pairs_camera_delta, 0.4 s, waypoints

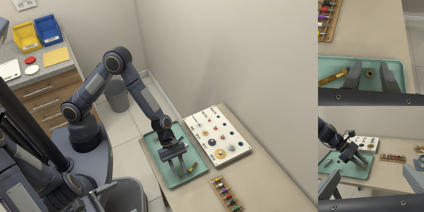R -114 294 777, 79 -25 56, 60 51 -62, 110. L 89 281 1043, 35 93 7, -91 36 -18, 31. Base. Camera 1023, -11 -66 -75

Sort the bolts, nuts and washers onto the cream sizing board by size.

R: position x=+0 y=+0 z=+0 rotation rx=+0.0 ry=+0.1 rz=-0.1 | L: position x=+3 y=+19 z=+21 | base forward=+0 left=+0 turn_left=+0.0
